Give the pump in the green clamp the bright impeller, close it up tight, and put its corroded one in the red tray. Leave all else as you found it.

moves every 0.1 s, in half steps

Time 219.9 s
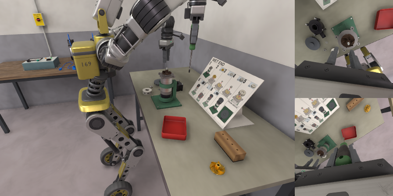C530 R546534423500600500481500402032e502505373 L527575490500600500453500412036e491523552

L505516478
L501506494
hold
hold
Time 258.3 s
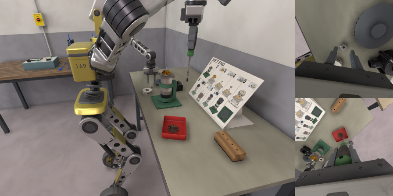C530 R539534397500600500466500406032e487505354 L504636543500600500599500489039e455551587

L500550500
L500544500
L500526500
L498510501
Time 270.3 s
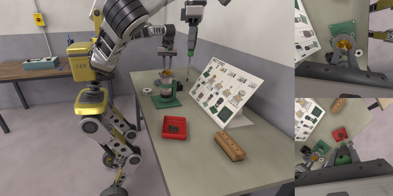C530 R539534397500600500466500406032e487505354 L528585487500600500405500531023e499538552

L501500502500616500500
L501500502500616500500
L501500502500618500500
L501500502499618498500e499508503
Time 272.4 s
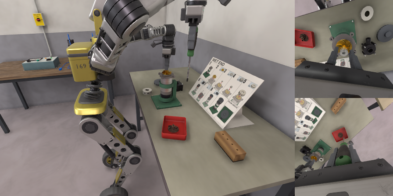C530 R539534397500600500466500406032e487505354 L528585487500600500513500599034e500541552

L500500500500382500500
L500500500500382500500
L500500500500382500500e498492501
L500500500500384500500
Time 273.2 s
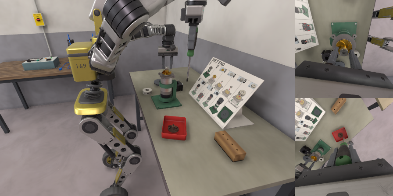C530 R539534397500600500466500406032e487505354 L528585487500600500400500492034e499537553

L500500500500382500500
L500500500500384500500e497484499
L500500500498384501500
L500498500498382501500
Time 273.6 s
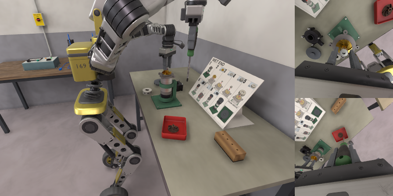C530 R539534397500600500466500406032e487505354 L528585487500600500443500418034e499534552

L500500500500382500500
L500500500500382500500e496482498
L500500500500382500500
L498500501500384500500
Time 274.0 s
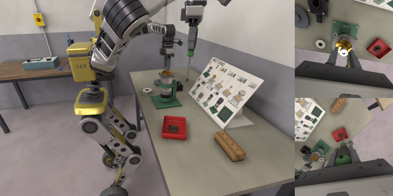C530 R539534397500600500466500406032e487506354 L528585487500600500529500404034e498531552

L500500500500384500500
L500500500500382500500e496480498
L500500500500382500500
L500498500500392500466
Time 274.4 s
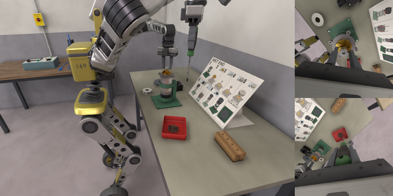C530 R539534397500600500466500406032e487505354 L528585487500600500593500462034e497527552

L500500500500432500500
hold
L500500500499496498500
L500500500500508500500
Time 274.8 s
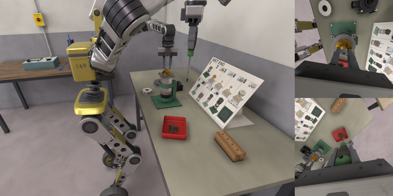C530 R539534397500600500466500406032e487505354 L528585487500600500600500491024e497527552

L500500500500550500500e500502500
L500500500500594500500
L500500500500614500500
L500500500500616500500
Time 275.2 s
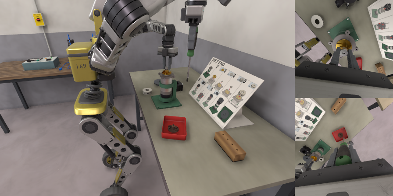C530 R539534397500600500466500406032e487505354 L528585487500600500578500438023e497529552

L500500500500618500500e503510501
L500500500500618500500
L500500500500618500500
L500500500500618500500
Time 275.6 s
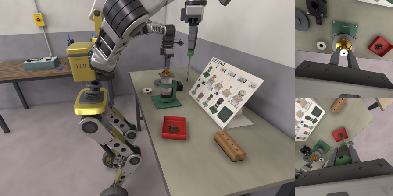C530 R539534397500600500466500406032e487505354 L528585487500600500501500400023e498532552

L500500500500618500500e503512501
L500500500500616500500
L500500500500616500500
L500500500500618500500e501510502
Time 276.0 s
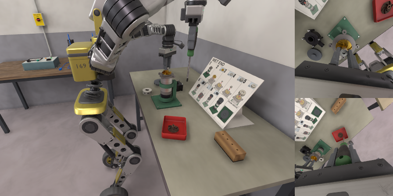C530 R539534397500600500466500406032e487505354 L528585487500600500423500436023e499535553

L500500500500618500500
L500500500500618500500
L501500502500618500500e501510502
L501500502500618500500
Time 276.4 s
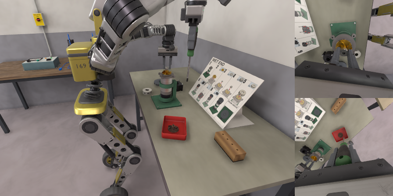C530 R539534397500600500466500406032e487505354 L528585487500600500402500520023e499538552

L501500502500616500500
L501500502500616500500e499506503
L501500502500618500500
L501500502500618500500
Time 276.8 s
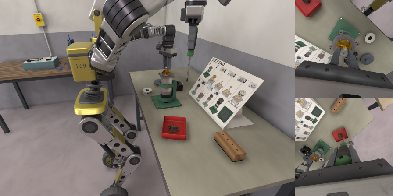C530 R538534397500600500466500406032e487505354 L528585487500600500454500589023e500540552

L501500502500618500500
L501500502500618500500e500502500
L500500500499618498500
L500500500500608500500
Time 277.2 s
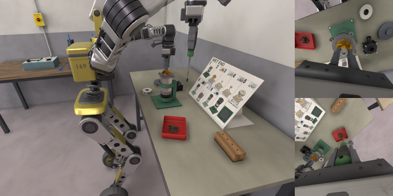C530 R539534397500600500466500406032e487506354 L528585487500600500530500596023e500541552

L500500500500568500500
hold
L500500500500504500500
hold
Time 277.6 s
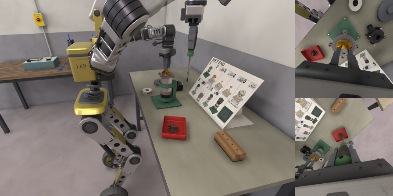C530 R539534397500600500466500406032e487505354 L528585487500600500566500576023e500542552

hold
L500500500500500500511
hold
hold
hold
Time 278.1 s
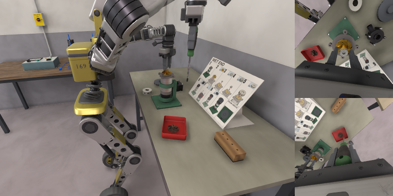C530 R539534397500600500466500406032e487505354 L528585487500600500566500575034e500542552

L500500500500492500500
L500500500500450500500
L500500500500406500500e498490501
L500500500500386500500
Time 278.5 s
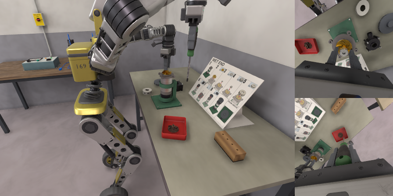C530 R539534397500600500466500406032e487505354 L528585487500600500534500594034e500541552

L500500500500384500500
L500500500500384500500
L500500500500382500500e498488501
L500500500500382500500
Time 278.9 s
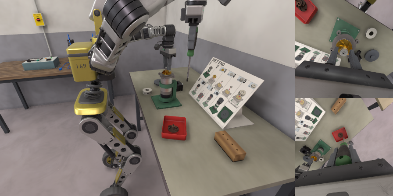C530 R539534397500600500466500406032e487505354 L528585487500600500449500586034e500540552

L500500500500382500500
L500500500500382500500e497488502
L500498500500382500500
L500498500500384500500
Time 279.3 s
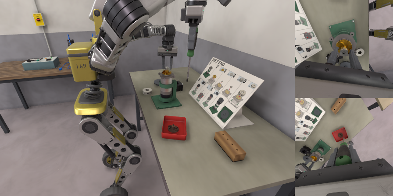C530 R539535397500600500466500406032e487505354 L528585487500600500401500514034e499537553

L500500500500384500500
L500502500500382500500e497486502
L500500500500382500500
L500498500500382500500
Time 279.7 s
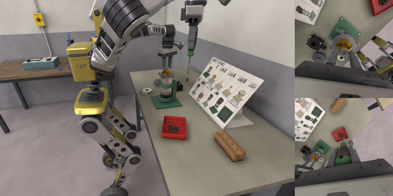C530 R539534397500600500466500406032e487505354 L528585487500600500427500432034e499535552

L500500500498382501500e497486499
L500500500498384501500
L500500500500384500500
L500500500500382500500
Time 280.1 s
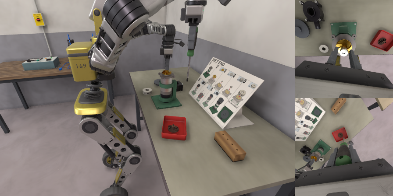C530 R539534397500600500466500406032e487505354 L528585487500600500507500400034e498532552

L500500500500382500500e496482498
L500500500500382500500
L500498500500382500500
L500500500500384500500e494480499
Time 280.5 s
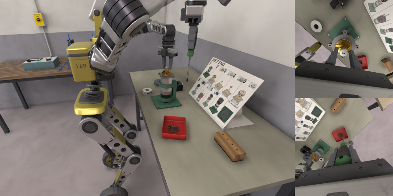C530 R539534397500600500466500406032e487505354 L528585487500600500582500443034e498529552

L500500500500392500466
L500500500500432500500
L500500500500476500500
hold
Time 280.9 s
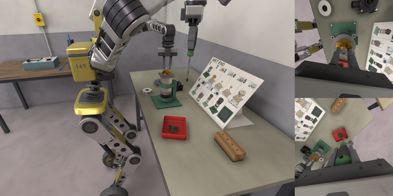C530 R538534397500600500466500406032e487505354 L528585487500600500600500492023e497526552

L500500500500508500500
L500500500499550498500
L500500500499594498500
L500500500500614500500
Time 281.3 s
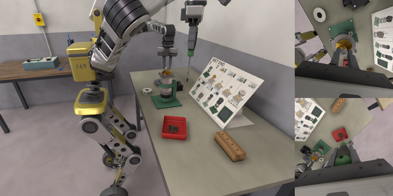C530 R539534397500600500466500406032e487505354 L528585487500600500590500456023e497529552

L500500500500616500500e503510501
L500500500500618500500
L500500500500618500500
L500500500500618500500
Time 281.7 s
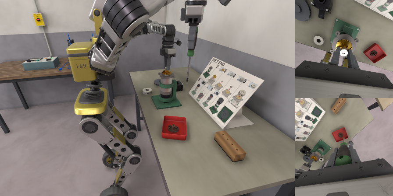C530 R539534397500600500466500406032e487505354 L528585487500600500523500403023e498532552

L500500500500618500500e503512501
L500500500500618500500
L500500500500616500500
L500500500500616500500e501510502
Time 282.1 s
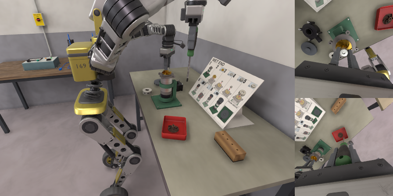C530 R539534397500600500466500406032e487505354 L528585487500600500439500421023e499535552

L500500500500618500500
L500500500500618500500
L500500500500618500500e501510502
L500500500500618500500
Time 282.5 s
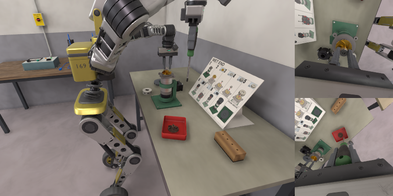C530 R539534397500600500466500406032e487505354 L528585487500600500400500498023e499537552

L501500502500618500500
L501500502500618500500e499506503
L501500502500616500500
L501500502500616500500
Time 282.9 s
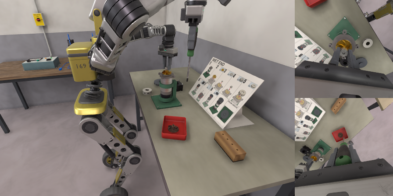C530 R538534397500600500466500406032e487505354 L528585487500600500435500576023e500539552

L501500502500618500500
L501500502500618500500e502504496
L500500500500618500500
L500500500500618500500
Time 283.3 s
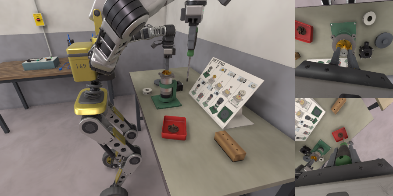C530 R538534397500600500466500406032e487505354 L528585487500600500519500598023e500541552

L500500500500610500500
L500500500500568500500
L500500500500524500500
Le498490501
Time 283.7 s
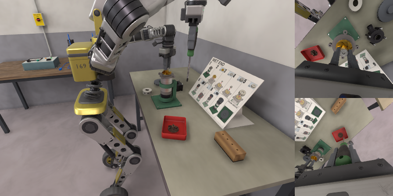C530 R539534397500600500466500406032e487505354 L528585487500600500565500576023e500543552

hold
hold
L500500500500500500511
hold
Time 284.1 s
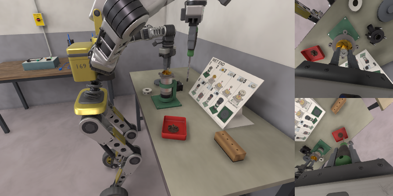C530 R539534397500600500466500406032e487505354 L528585487500600500566500575034e500542552

hold
hold
L500500500500492500500
L500500500500452500500
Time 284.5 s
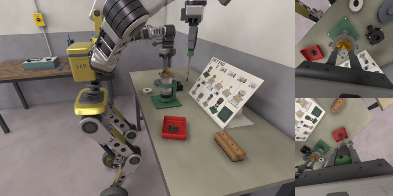C530 R539534397500600500466500406032e487505354 L528585487500600500560500580034e500542552

L500500500500410500500
L500500500500392500500
L500500500500390500500
L500500500500388500500e498488501
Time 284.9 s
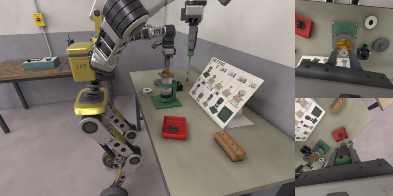C530 R539534397500600500466500406032e487505354 L528586487500600500484500599034e500541552

L500500500500388500500
L500500500500388500500
L500500500500388500500
L500500500500388500500e499488498
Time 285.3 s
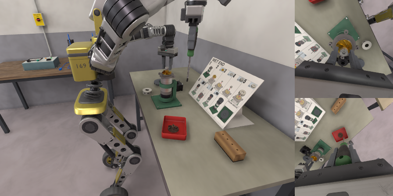C530 R539534397500600500466500406032e487505354 L528585487500600500415500553034e500540553

L500500500500390500500
L500500500500390500500
L500500500500388500500e499488498
L500500500500388500500
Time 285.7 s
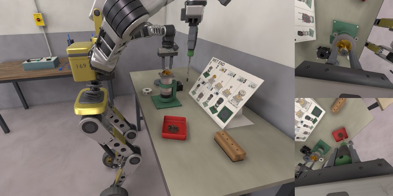C530 R539534397500600500466500406032e487505354 L528586487500600500402500482034e499537553

L500500500500388500500
L500500500498388501500e497486499
L500500500498388501500
L501500502500388500500
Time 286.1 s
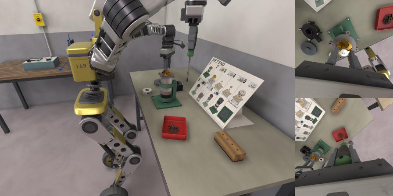C530 R539534397500600500466500406032e487505354 L528586487500600500457500409034e499534553

L500500500500388500500
L500500500500390500500e497486499
L500500500500390500500
L500498500500388500500
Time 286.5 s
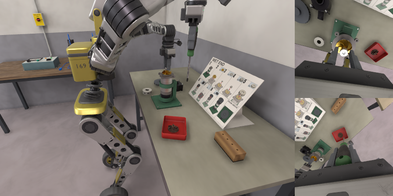C530 R539534397500600500466500406032e487505354 L528586487500600500539500408034e498532552

L500500500500388500500e496484500
L500500500500388500500
L498500501500396500466
L500500500499436498500
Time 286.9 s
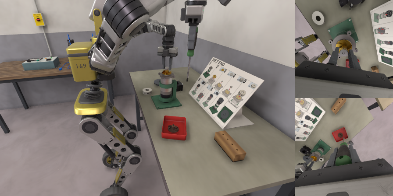C530 R539534397500600500466500406032e487505354 L528586487500600500593500462024e498529552

L500500500500478500500
hold
L500500500500508500500
L500500500500548500500e500500500
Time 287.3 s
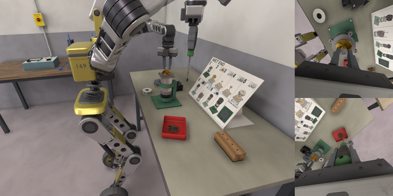C530 R539534397500600500466500406032e487505354 L528586487500600500591500460024e498529552

L500500500500592500500
L500500500500612500500
L500500500500616500500
L500500500500616500500e503512501
